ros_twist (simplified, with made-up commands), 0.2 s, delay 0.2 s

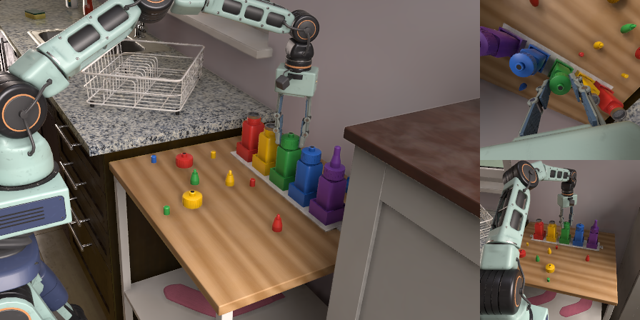R 672 -40 144, 0 0 -100, -70 71 0, 46. Base. Camera -84 -1015 700, 47 75 -46, 86 -51 5

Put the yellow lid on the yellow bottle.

twist: {linear: {x: 0.000, y: 0.000, z: 0.000}, angular: {x: 0.00, y: 0.00, z: 0.00}}
gripper: {position: 0.060}
cmd_vel: {linear: {x: 0.000, y: 0.000}, angular: {z: 0.00}}
